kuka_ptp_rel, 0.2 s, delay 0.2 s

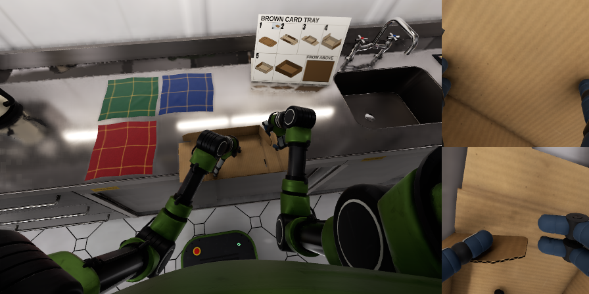R joints 14 1 114 20 -84 149, 495 -292 37, -5 -2 -100, -94 -34 6, 40, tips 0 -29 130, 12 28 131, -12 28 130. L joints -38 5 105 12 -72 163, 440 -85 16, -1 1 -100, 57 -82 -1, 126, tips 0 76 145, 12 -74 146, -12 -74 146. Torso joints 685. Base. Camera 96 -10 773, 48 -7 -88, -15 -99 0

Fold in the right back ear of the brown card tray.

R: PTP_REL {A1 -2.02, A2 -0.28, A3 0.32, A4 -1.09, A5 0.50, A6 1.77}
R: GRIP(39.5)
L: PTP_REL {A1 0.02, A2 0.03, A3 -0.05, A4 0.02, A5 0.01, A6 -0.02}
L: GRIP(117.9)
